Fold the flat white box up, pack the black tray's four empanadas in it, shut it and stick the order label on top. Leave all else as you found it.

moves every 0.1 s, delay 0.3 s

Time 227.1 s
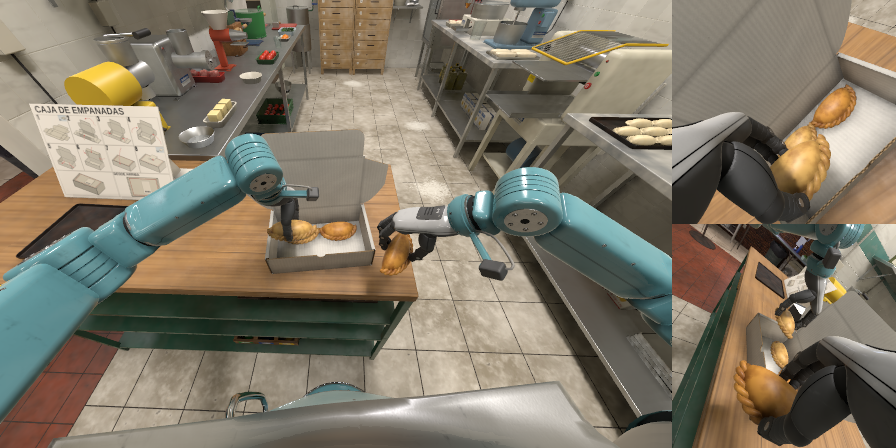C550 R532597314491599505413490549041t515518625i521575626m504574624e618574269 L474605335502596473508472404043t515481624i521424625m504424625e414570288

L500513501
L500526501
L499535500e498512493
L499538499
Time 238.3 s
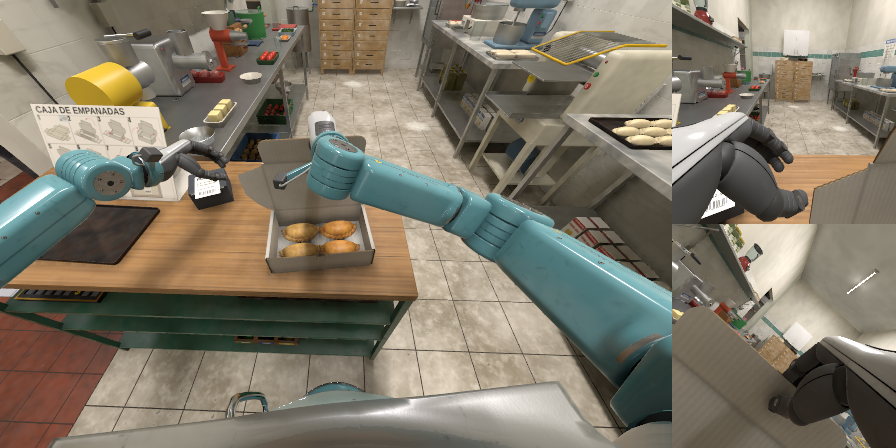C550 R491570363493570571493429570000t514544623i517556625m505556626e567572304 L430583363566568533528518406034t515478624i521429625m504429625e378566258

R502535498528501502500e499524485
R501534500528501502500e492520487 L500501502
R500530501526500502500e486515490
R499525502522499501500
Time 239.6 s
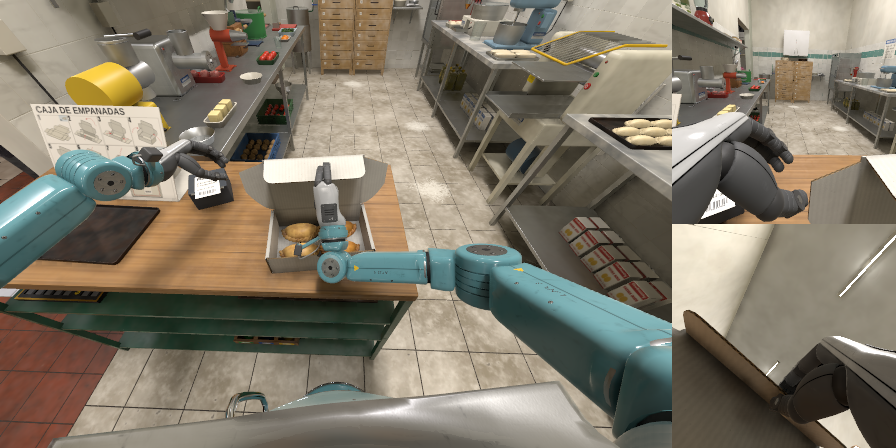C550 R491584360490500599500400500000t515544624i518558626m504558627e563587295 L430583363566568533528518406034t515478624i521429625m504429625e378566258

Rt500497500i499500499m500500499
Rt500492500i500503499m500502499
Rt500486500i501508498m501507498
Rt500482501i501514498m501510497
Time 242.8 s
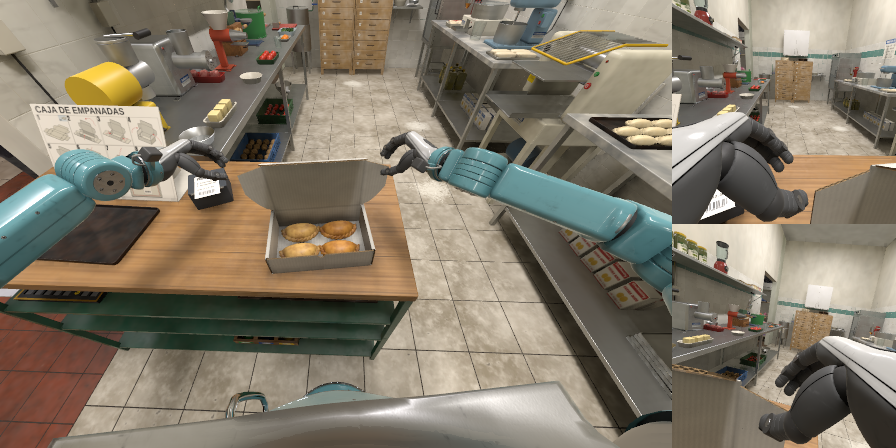C550 R535582371437571530510469595035t515522625i521572625m504572625e617556284 L430583363565568533528518406034t515478624i521429625m504429625e378566257

R501501500
hold
hold
hold
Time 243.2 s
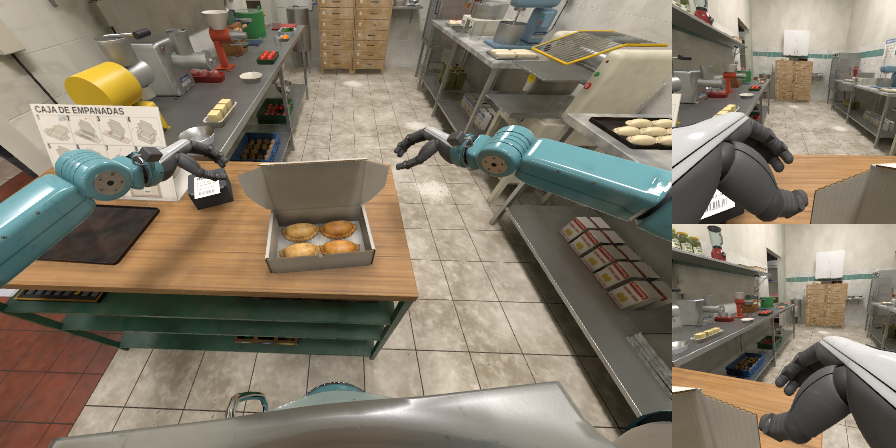C550 R541582374429568519508481598035t515522625i521572625m504572625e618551284 L430583363565568533528518406034t515478624i521429625m504429625e378566257

R492506499t500505500i500496500m500497500 L507505500t500497500i500503500m500504500
R485511497t500506500i500495500m500496500 L515511499t500496500i500504500m500505500
R482514497t500506500i500495500m500496500 L519515499i500504500
R483515497t500505500i500495500m500496500 L518514500t500497500i500504500m500505500
R483514497t500505500i500495500m500496500 L518513499t500497500i500504500m500505500
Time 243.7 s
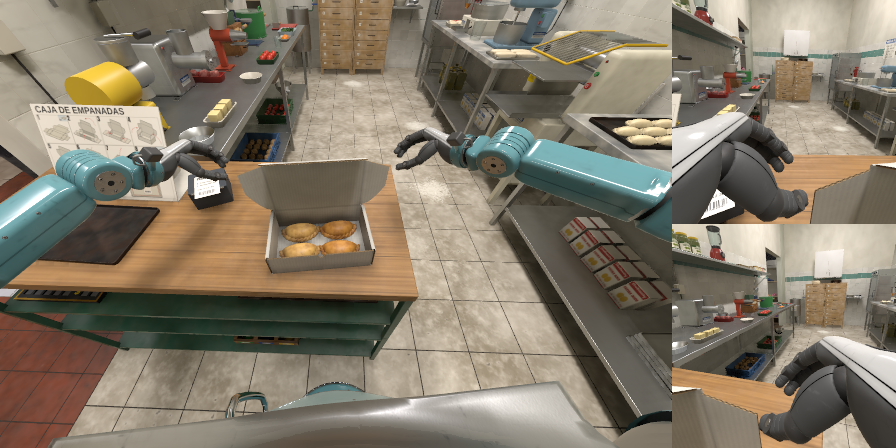C550 R539584374429568519509482598032t515524625i521571625m504571625e617553285 L432584363566568533528518406032t515477624i521430625m504430625e379568258

R484513497500499500500t500505500i500495500m500496500 L517513499t500497500i500504500m500505500
R489507498t500505500i500495500m500496500 L510508500t500497500i500505500m500505500
R496503499t499505500i500495500m500496500 L504503500t500497500i500505500m500505500
Rt499505500i500495500m500496501 Lt500496500i500505500m500505500
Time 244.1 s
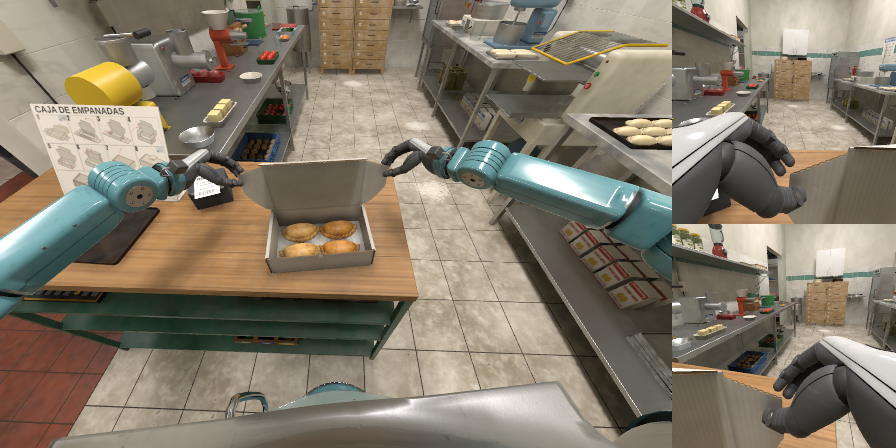C550 R532590372429568519508482598019t516530625i521564625m504566625e613558287 L440590363566568533528518406022t515473624i521435625m504437625e382573260

Rt500505500i500494500m500496501 Li500505500m500505500
Rt500505500i500494500m500495500 Lt500496500i500505500m500505500
R500500499500501500500t500506500i500494500m500494500 L500500499500499500500t500496500i500505500m500505500
R498501495497508500500t500501500i500495500m500494500 L503501495497493500500t500496500i500505500m500505500
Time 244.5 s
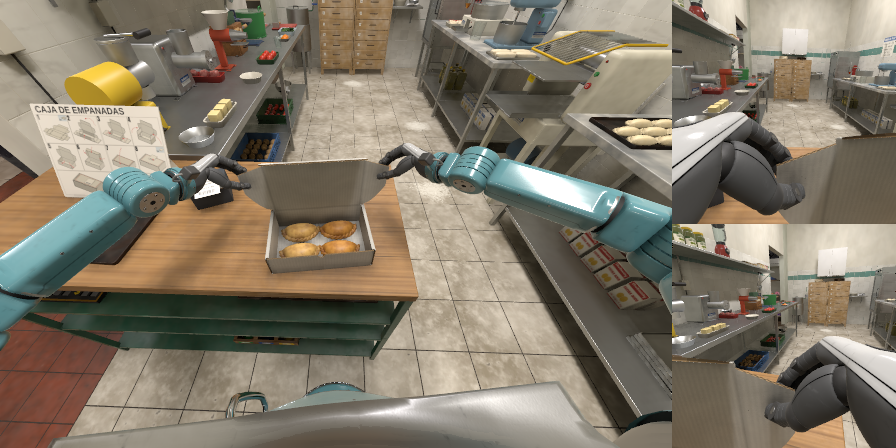C550 R530591372429568518508482598008t515536625i521558626m504561626e613559287 L442591363565568533528518406013t515469624i521441625m504442625e383574260

R497501490493515500500t500500499i500499499m500494499 L506501491493485499500t500496500i500505500m500500499
R495501487491521501500t501508498i500494498m500498499e494511501 L507500488491479497500t500496501m500499500
R494500486490524503500t503521493i499488495m500495497 L508500487491476495500t500499500m500501499
R492500485490525504500t504531486i499482492m500491495 L509500487492475494500t501491497i499507497m500508498
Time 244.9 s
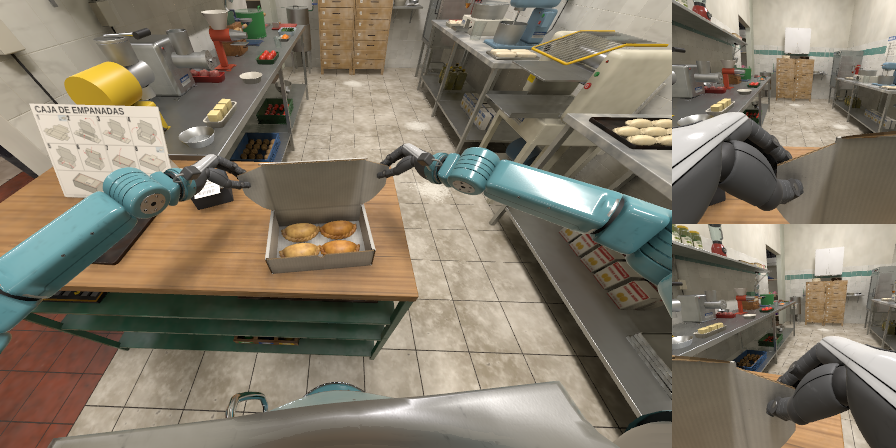C550 R529592371431569521515485598001t515539625i521554627m504555626e612562286 L442592361563569535535515408003t516465624i521446626m504447626e384576259

R491500485491525505500t506532484i498480490m500487492 L511501488492475493500t503480491i498514493m500513494e522515513
R490500486492525506500i499479490m501485492 L512500489492475492500t505472486i498518490m501516492
R487500487492525508500m502484492 L515500489493475491500
R484501488492525509500t508529486e467512517 L518500491495475491500t507474488i499518492m501516492
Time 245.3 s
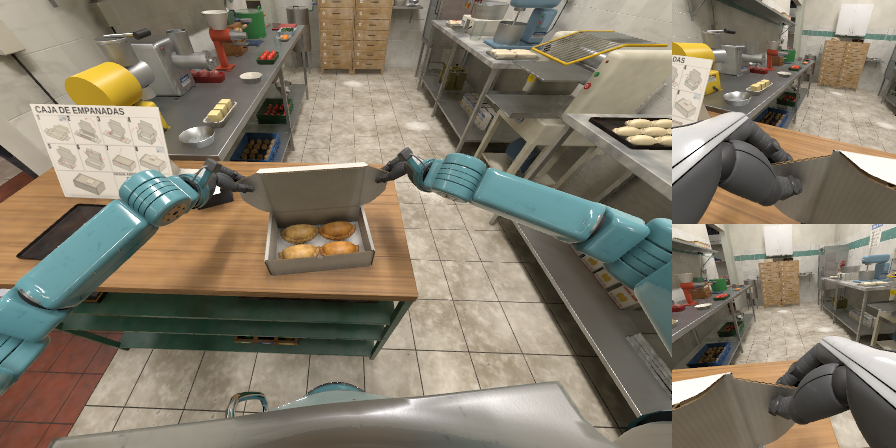C550 R528592365438570534548499588000t512542624i519552626m504558627e607567289 L445592357554570547565501424000t514463624i521450625m504445627e392584262

R482501489494525509500i498478489m500484492e464512517 L520501492496476490500i499519491
R481501491495524510500e461513515 L522501495497476489500i498520490m497516492
R481502492496524511500e460514512 L522501497498476489500
R482502494497522510500t507530485m499488494e462512509 L520501498499478490500
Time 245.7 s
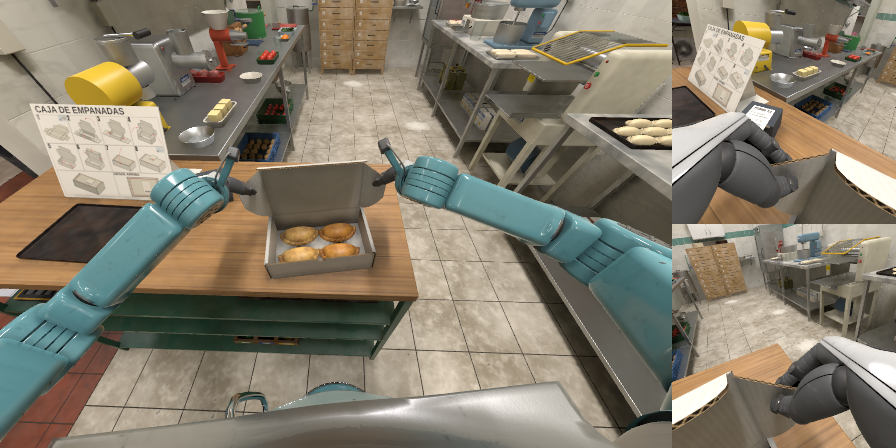C550 R525592361446568549576514564000t514543624i521553626m507556626e595572295 L449592353542568560588486454000t514460623i521449625m509447626e405589269

R484502495498518508500e467509507 L519501498499483491500t505472487m498513493
R487502496499510506500 L515501499500491494500
R491502498
hold
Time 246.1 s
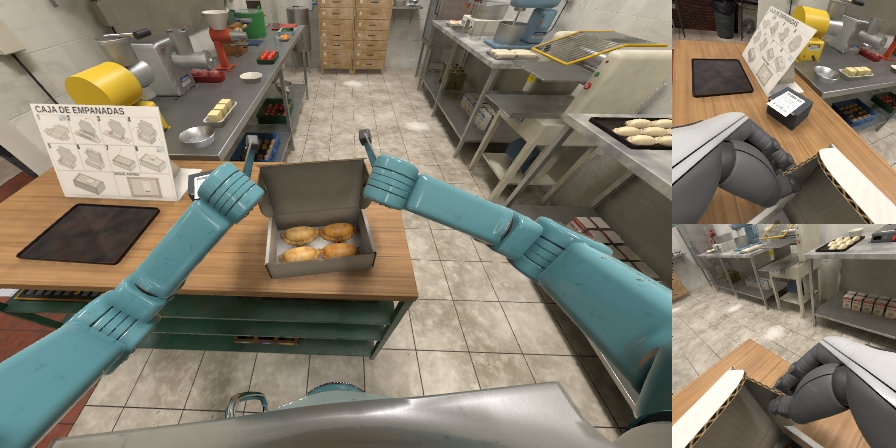C550 R520591359457564563590527533000t514541624i521553626m504556625e580577299 L454592352528564571595472487000t515462624i522449625m506447626e420592274

hold
Rt504516494i499488495m501493497 Lt503486495i498510496m501508496
Rt500499500i500499500m500499500 Lt499500500i500501500m501500500
Ri500501500m500501500 Lt500501500i500499500m500499500
